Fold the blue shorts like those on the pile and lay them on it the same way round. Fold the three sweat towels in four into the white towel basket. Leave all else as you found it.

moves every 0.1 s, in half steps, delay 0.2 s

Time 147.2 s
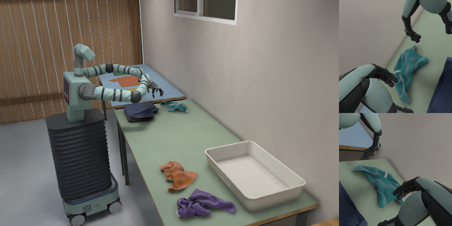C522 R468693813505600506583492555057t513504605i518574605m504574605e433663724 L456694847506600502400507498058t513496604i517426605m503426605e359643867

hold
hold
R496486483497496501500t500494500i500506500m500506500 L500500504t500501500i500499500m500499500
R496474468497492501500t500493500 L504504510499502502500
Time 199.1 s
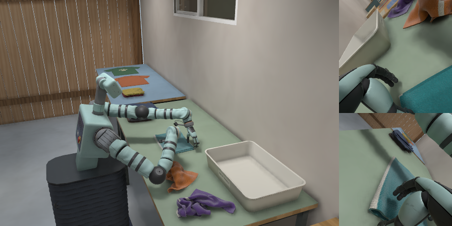C522 R494723642499600509488491599056t513505604i518574605m503574606e478709552 L530723656495600507440491580058t513496604i518426605m504425605e448677684

Re517434479
Re513450488
hold
hold
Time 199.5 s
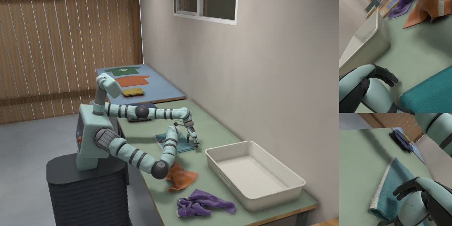C522 R494723642499600509488491599056t513505604i518574605m503574606e482696546 L530724656495600507440491580058t513496604i518426605m504425605e448677684

hold
hold
R497500501 L491498501
R498506499 L491504501
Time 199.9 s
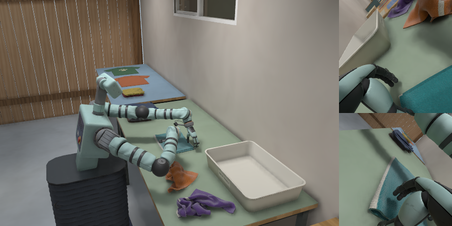C522 R494723642499600509488491599056t513505604i518574605m503574606e483693545 L530724657495600507440491580058t513496604i518426605m504425605e448678685

R498508499 L491506501
R498506499 L489506500
R498506499 L489504500
R497506501 L491504501
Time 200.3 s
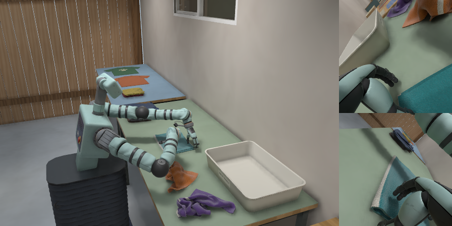C522 R494725642499600509488491599056t513505604i518574605m503574606e483694545 L530725656495600507440491580058t513496604i518426605m504425605e448678685

R497506501 L492504499
R500508500 L492506499
R500506500 L491508501
L490506503
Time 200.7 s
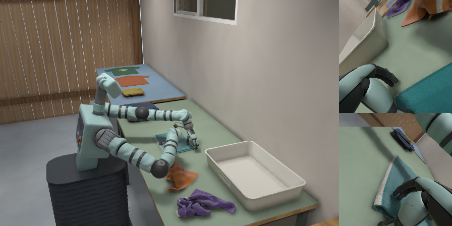C522 R494727641499600509488491599056t513505604i518574605m503574606e482695545 L530727656495600507440491580058t513496604i518426605m504425605e448680685

R496500500
R496502500 L491498501
R497502501 L491498501
R499502502 L493500501
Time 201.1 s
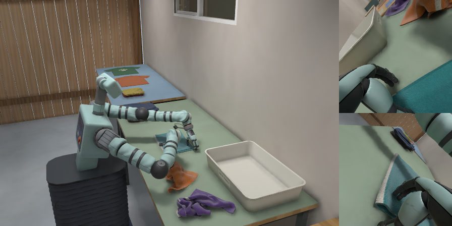C522 R494728641499600509488491599056t513505604i518574605m503574606e482696545 L530729656495600507440491580058t513496604i518426605m504425605e448681685

R497502501 L492502503
L491502501
R497498501
Rm501500499 L492500503
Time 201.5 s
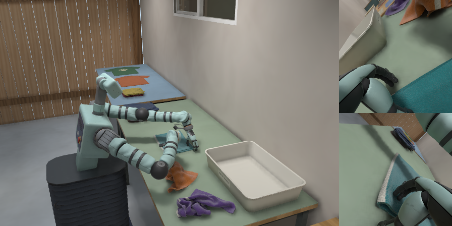C522 R494729641499600509488491599056t513505604i518574605m503574606e482697545 L529730656495600507440491580058t513496604i518426605m504425605e448681685

Li500499500
hold
hold
R497498501498500499500 L493500501498500499500
R497504501496498498500 L492502503495500496500m500500501
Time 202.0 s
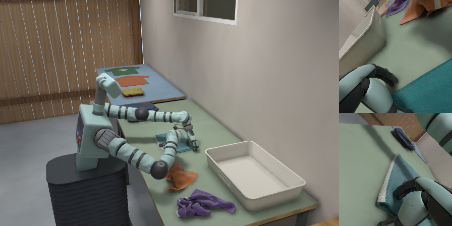C522 R494729641499600509488491599056t513505604i518574605m504574605e482697545 L529730656495600507440492580058t513496604i518426605m504425605e448681685

R499508502496498498500 L492504503493500495500
R499508502m500500501 L492502503t500500501
R497506501t499500501i500500501 Lm500501500
R498504499
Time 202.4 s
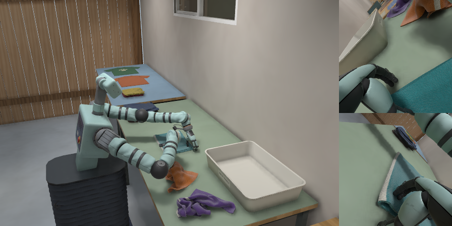C522 R494730641500600507487493599056t513505604i518574605m504574604e482697546 L529730656497600503440496580058t512496604i518425605m504425606e447685689

Lt502501500
R499504502m500500501
Rt499499500 Lt502502500
Lt503502500
hold
Rt499501500i500498500m500496500 Lt502498500i500504500m500504500
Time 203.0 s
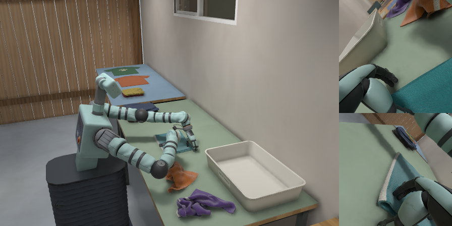C522 R494730641499600507487493599056t513505605i518573606m503573605e482697546 L529730656497600504440495580057t512495605i518425605m504426605e447685689

Rt499503500m500495500 Lt501497500i500505500m500505500
R497502501i500497500 Lt501496500m500505500
Ri500497500m500495500 Lt501496500i500505500m500505500
Rt500503500i500497500m500495500 Lt501495500i500505500m500505500
Ri500496500m500495500 Li500505500m500505500
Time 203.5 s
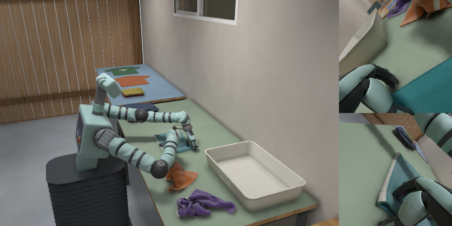C522 R494730642499600507487493599053t513507605i518572606m503572605e482697546 L529730656497600504440495580052t512494604i518430605m504430605e447685689

Rt500503500m500495500 Li500505500m500505500
Rt500503500i500496500m500495500 Lt501495500i500505500m500505500
R501502498i500496500m500495500 Lt501494500i500505500m500505500
Rt500503500i500496500m500495500 Li500505500m500505500
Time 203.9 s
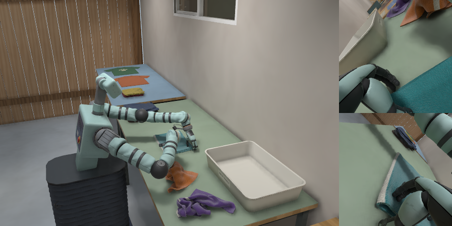C522 R494730642499600508487492599048t513509605i518570606m503570606e482697546 L529730656497600504440495580045t512494604i517435605m504436605e447685689

Rt500503500i500495500m500495500 Lt500499500i500505500m500506500
Rt500504500m500494500 Li500505500m500506500
Rt500504500i500495500 Li500505500m500506500
Rt500504500i500495500m501494500 L496502500i500506500m500506500
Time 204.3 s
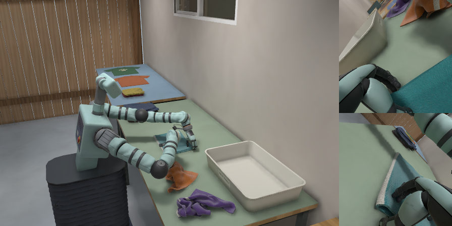C522 R494730642499600508487492599043t513512605i518567606m503567606e482697546 L529730656497600504440495580039t512494604i517441605m504443606e447685689

Rt500505500i500494500m501494500 Li500506500m500506500
Rt500505500i500494500m501494500 Li500506500m500506500
Rt500505499i500493499m500494499 Li500506500m500506500
Rt500505499i500492499m500494499 Li500506499m500506499
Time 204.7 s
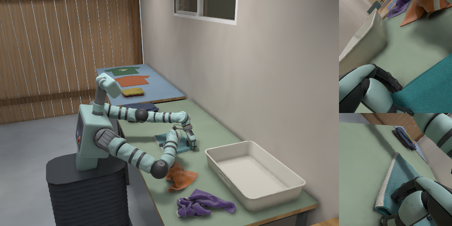C522 R495729642499600508487492599034t513516605i518564606m503564606e482697546 L529730656497600504440495580033t512494604i517448606m504449606e447685689

Rt500505499i500492499m500494499 L495504502i500506499m500506499
R498504499i500494500m500495500 Li500506500m500506500
Rt500503500i500499500m500495500 L495502502m500505500
Rm500495500 Li500505499m500505499
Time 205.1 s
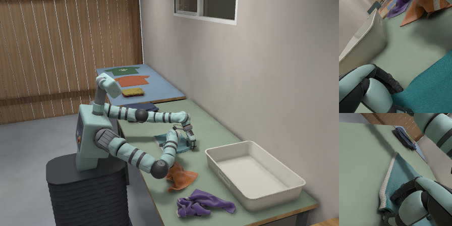C522 R495729642500600508487492599025t513522604i517559606m503559605e482697546 L529730656497600504440495580027t512494604i518454605m504456605e447685689

R498504499497500501500t500503501m500494500 Lt500493500m500502499
Rm501499500 Lt501480498i499510496m500505497
Rt500504500 Lt502469495i498515493m501508496
Rt500506500 L497504501t503463491i498519490m501510494
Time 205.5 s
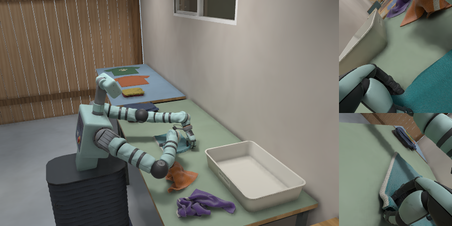C522 R495729642499600507487493599021t513524605i517558605m503558606e482696546 L529730656497600504440495580022t513494604i518459605m504460605e447685689

Rt500506500 Lt502468490i498517490m501510495
Rt500505500 Lt501472491m500507497
Rt500506500 L497502501t501471490
Rt500507499 Lt501470489i498515491
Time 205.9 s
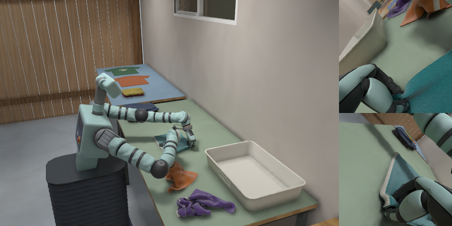C522 R495729642499600507487493599018t513528605i517559606m503559606e482696546 L529730656497600504440495580002t515481604i517466602m504467602e447685689

Rt499508499
Rt499509499 Lt502470488
Rt500507499i500498500 Lt502469488
Rt501517493i500489497m500493498
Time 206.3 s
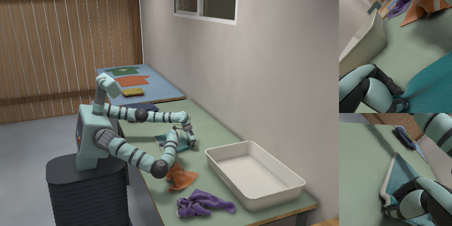C522 R495729642499600507487493599015t513531606i517559606m503559606e482696546 L529730656497600504440495580001t515480604i517466602m504467603e447685689

Rt503525487i500481494m500489496
Rt504528483i500478492m500487496
hold
Rt503524485
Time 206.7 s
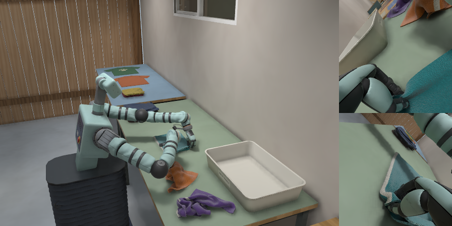C522 R495729642499600507487493599002t513541603i518555605m503556605e482696546 L529730656497600504440495580000t515480604i517466602m504467603e447685689

R497506497
hold
R496504498
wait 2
R496498505 L493496506
R494490510 L491488511498500499500
R492482514498500499500 L489480517
R490474520496500498500 L485474520
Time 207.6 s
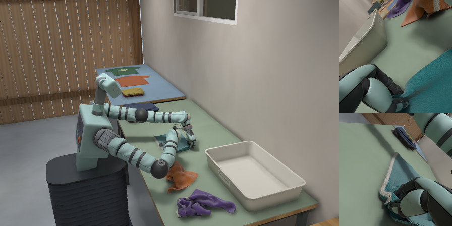C522 R495729642499600507487493599002t514541603i518555605m503555605e483696546 L529729656497600504440495580000t515479604i517465603m504467603e447686690

R488472523 L483470521496500498500
R488470523498500499500 L482470523496500498500
R490470524496500498500 L484470524496500498500
R489468528496500498500 L485468526496500498500
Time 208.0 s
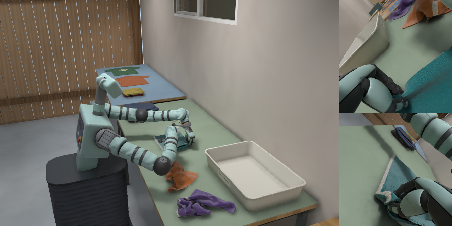C522 R493725646500600505487495599002t514540603i519555605m503555605e485694550 L527725660498600502440497580000t515478604i517465603m504467603e445688697

R487466532496500498500 L485466531496500498500
R485462533496500498500 L485462533494500498500
R485460533494500498500i498482493 L482460534494500498500
R484460534494500498500 L481460536494500500500i497516490
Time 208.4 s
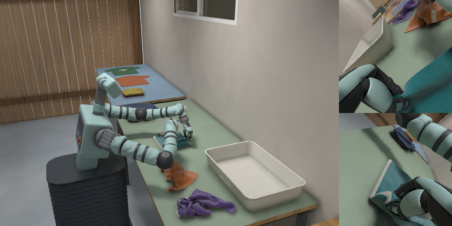C522 R491718652501600503487498599002t514540603i519555605m503555605e489689557 L524718666499600500440500580000t515478604i517465603m504467603e444689705

R483462536494500498500 L483462536492500499500
R482466538493500497500t503525485 L483468536493500497500
R482476540493500497500 L482478538493500497500
R483486541493500497500 L482488540493500497500
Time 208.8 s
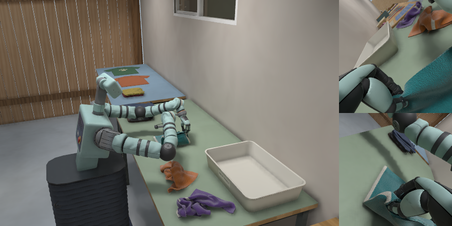C522 R488710659503600498487502599002t514540603i518555605m503554605e492683566 L521710673501600494439505579000t515478604i517465603m504467603e441689712

R483500541491500496500 L482500540491500496500
R482512540491500496500 L479510541491500496500
R482520540491500494500 L481518542491502496500
R482524540491500494500 L482524538491502496500
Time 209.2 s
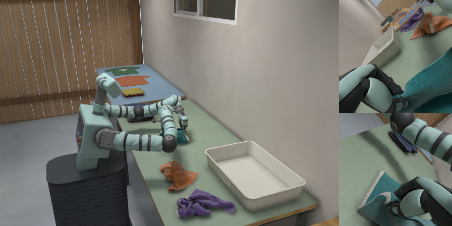C522 R485708668505599491487509599002t514540603i518554605m503554605e493678578 L518708682504599488440511579000t515478604i518464603m504467603e437692720

R483524536493500497500 L482526538490500498500
R484524534493500497500 L483524536490500498500
R485524533493500497500 L485524533493500497500
R485522531493500497500 L486522529493500497500
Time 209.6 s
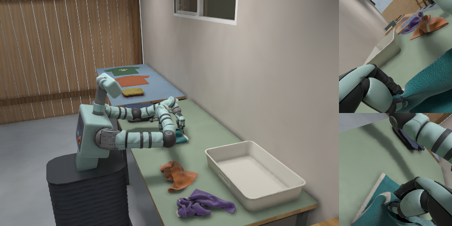C522 R481713677508598484488517598002t514540603i518554605m503554605e492678590 L514713691506598481440519578000t515478604i518464603m504467603e431698725

R487520527493500495500 L487520527493500497500
R488518525493500495500 L489520526494500498500
R489518521494500498500 L491518522494500498500
R492516519496500498500 L492518520494500498500
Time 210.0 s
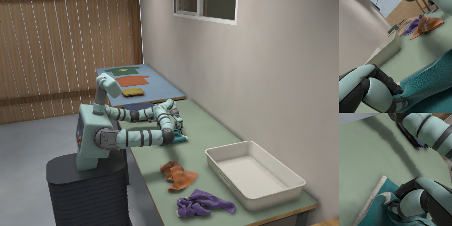C522 R478719684511597478488523597002t514540603i518554604m503554605e490678599 L511719698508596475441525577000t515478604i518464603m504467603e426703728

R493516517496500498500 L493516517494500498500
R492512514496500498500 L493512512
R495506507 L495506507
Lm501505496
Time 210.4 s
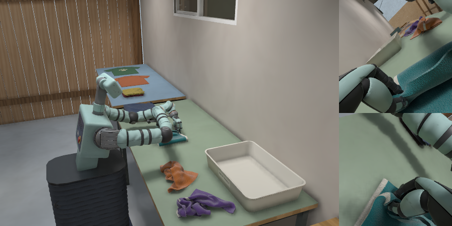C522 R477723689512596474489527596002t514540603i518554604m503554605e488679606 L510723703510595470442530576000t515478604i518464603m504467603e424706729

R497498497501500498500
hold
hold
hold
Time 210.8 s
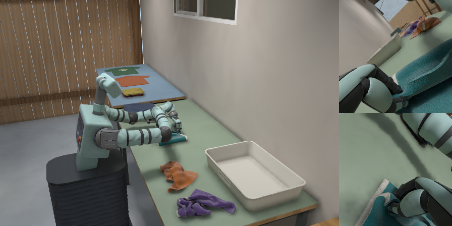C522 R476724690513596473489528595002t514540603i518554604m503554605e487680607 L509724704510595470442530575000t515478604i518464603m504467603e423707729

hold
hold
R500498496
hold
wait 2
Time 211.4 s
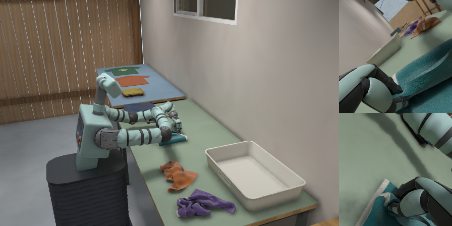C522 R476724689513596473489528595002t514540603i518554604m503554605e487680607 L510724704510595470442530575000t515477604i518464603m504467603e423706729

R497496501t502521488i499486495m501494497 L497496501t501475491i498512493m500501498
R496498505t500499499i499500500m501505500 L496498505t499492498i500492502m499484503
R496498505t499473502i500516501m501518501 L493498506t498513501i502467504m498464504
R496498505t499464501i500522501 L494498504t498520501i501462501m499463503
R497498503t500463500i500522500m500518500 L497496501t498525501i499465499m501472500
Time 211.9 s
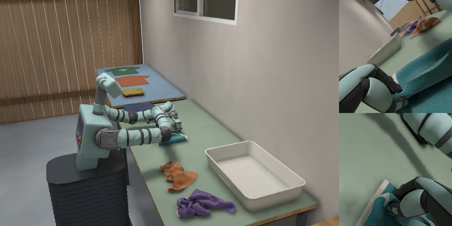C522 R476724690513596473489528595005t513538603i518555605m503556604e487680608 L509725705510595470442530575003t514475603i518459605m502459604e423706730

Rt500479499i500511500 Lt499515500i499483498m502485498
Rt500492499m500505500 Lt500506500i499495499
hold
hold
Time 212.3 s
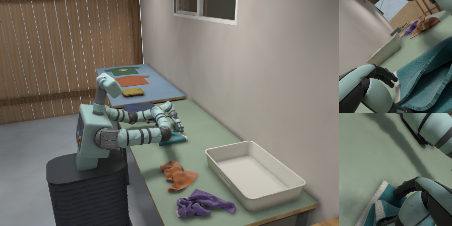C522 R476725691513595473489528595061t513502605i518577605m504576605e486680609 L509725705510595470442530575061t512498605i518423605m503425606e422706730

hold
hold
R498496499 L496496498
R496496505506500502500 L493496506504500502500
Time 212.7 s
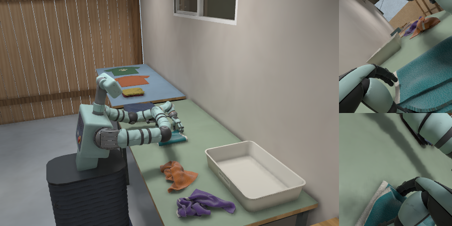C522 R476725691513596473489528595062t513502604i518577606m504576605e486680609 L509725705510595470442530575062t513498605i518424605m503423605e422706730

R493496512511500505500 L492496514509500504500
R491496518515500506500 L491496518516500504500
R490496520517500507500 L490496520519500506500
R490496520519500508500 L489496521520500508500
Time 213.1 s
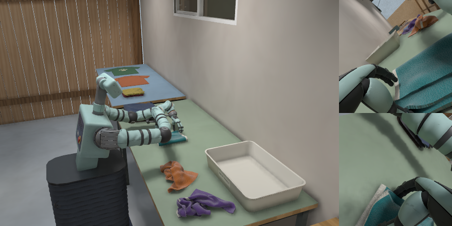C522 R475724694511597478488523597062t513502604i518577606m504576605e486681609 L508725708508596475441525577062t513498605i518424605m503423605e422706731

R490496520520500508500 L489494521520500508500
R489492521522500509500 L490490520522500509500
R490484520523500507500 L490484520522498509500
R493480512521500506500 L490478513519500508500
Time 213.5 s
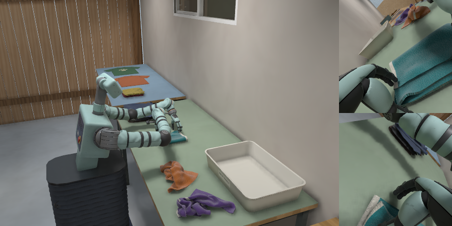C522 R472724699504600493487508599062t513502604i518577606m504576605e486686608 L506724713503599490440510580062t513498605i518424605m503423605e422702734

R496474505515500506500 L494472504515500506500
R496466498507500503500 L498464499
R499458497504500502500 L499458497
R500454496 L498452495
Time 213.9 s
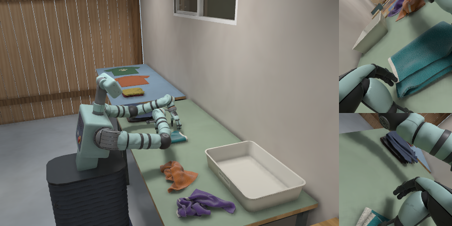C522 R471720702499600506487494599062t513502604i518577606m504576605e486690606 L504720717497600503439496579062t513498605i518424605m503423605e423696736

R500450494 L499450493
R500452494 L500452494
R500458494 L500458494
R500474496 L500474496
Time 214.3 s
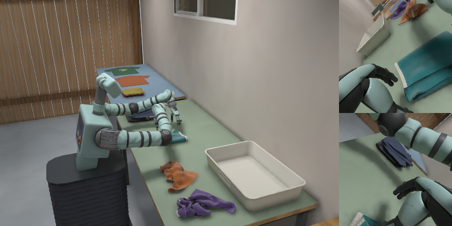C522 R471710702499600507487493599062t513502604i518577606m504576605e487684605 L504710716497600503439496579062t513498605i518424605m503423605e425691736

hold
R499498497
Re497510503
L497496497
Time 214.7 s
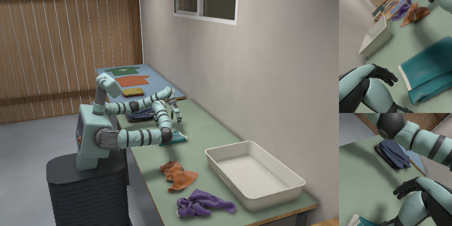C522 R472706701499600507487493599062t513502604i518577606m504576605e488681606 L505706716497600503439496579062t513498605i518424605m503423605e426687736

hold
hold
hold
R499496493501506498500 L493492501501496498500
R498496488501512498500 L487484506501492498500
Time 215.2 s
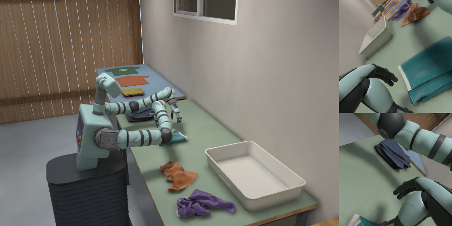C522 R472706701499600506487493599062t513502604i518577606m504576605e487682606 L505706716497600503439496579062t513498605i518424605m503423605e426687736

R497496486503514499500 L482480508498492499500
R495498485503516499500 L481480510496490498500
R498498484503518499500 L481480510497488497500
R499498482503520499500 L478478511499486497500
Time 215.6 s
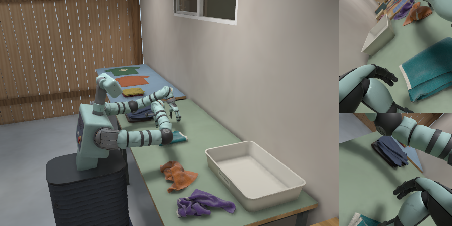C522 R472706700500600508495492600062t513502604i518577606m504576605e488681604 L502704717498600502436497577062t513498605i518424605m503423605e424687739

R499500482503520499500 L478478513499486497500
R499500482503522499500 L476478512497486497500
R499500482501524498500 L476476512497484497500
R499500482501524498500 L476476512497484497500
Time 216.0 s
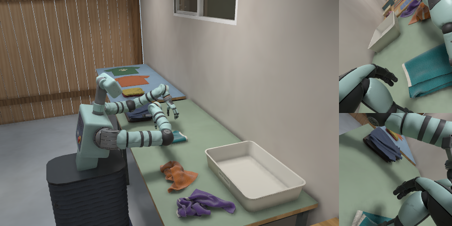C522 R472706696502600510510490599062t513502604i518577606m504576605e489681600 L498700720500600501428500570062t513498605i518424605m503423605e418687744

R499500482503524499500 L474476511497484497500
R499502482503526499500 L473476513497482497500
R500504483503526499500 L474476511497482497500
R500504485503526497500 L474476511499482497500
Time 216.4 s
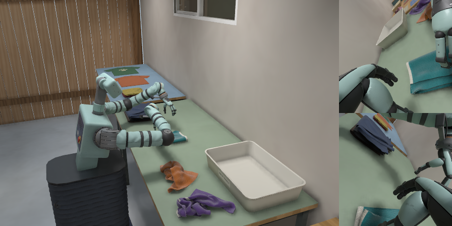C522 R472707693505599510528489595062t513502604i518577606m504576605e490680598 L493695723503600499420503560062t513498605i518424605m503423605e411687748

R500506485503528497500 L474476511499482497500
R500506485503528499500 L472476510499480497500
R500506485503528499500 L472478510498480499500
R500506485503528497500 L473480508498482499500
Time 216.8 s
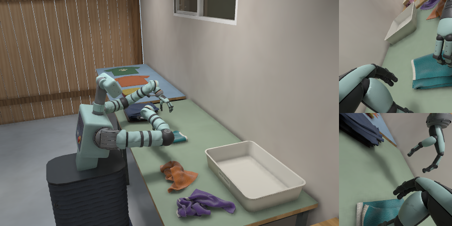C522 R472709690509599512547486587062t513502604i518577606m504576605e490680598 L487690726506600498412507548062t513498605i518424605m503423605e404685753

R501508487503526497500 L475480509499482497500
R501510487503526499500 L475478509499482497500
R501510487503528499500 L475480509499482497500
R500510489501526498500 L475480507501482498500e477494508
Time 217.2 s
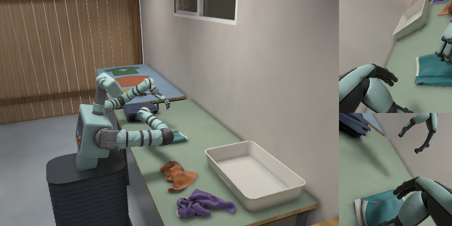C522 R473711687513598512564483575062t513502604i518577606m504576605e490680600 L482686729508600498406508534062t513498605i518424605m503423605e397682756

R499510491501526498500 L475482507501482498500
R502512490503526497500 L475482507499482497500
R501512492503524497500 L476484505499484497500
R499512491503522499500 L479486504501486498500
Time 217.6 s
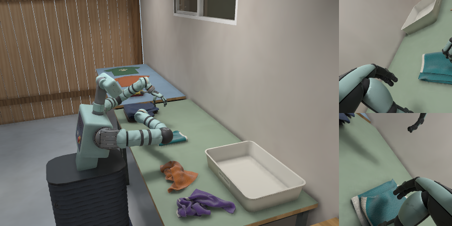C522 R473714685516598510578481560062t513502604i518577606m504576605e488679603 L476683731510599499403510520062t513498605i518424605m503423605e391679758

R501516492501518498500 L481486503501486498500
R500522494501514498500 L481486503499486497500
R500530496501512498500 L481488503498488499500
R502536496501510498500 L484488502500488500500
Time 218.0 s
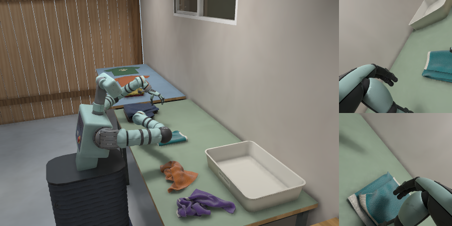C522 R474718684519598509586479546062t513502604i518577606m504576605e487680607 L472680733513599500401512509062t513498605i518424605m503423605e385676760

R502536496501508498500 L487488501501488498500
R502530494501506498500 L487492499501492498500
R502516496500504500500 L492494499500496500500
hold
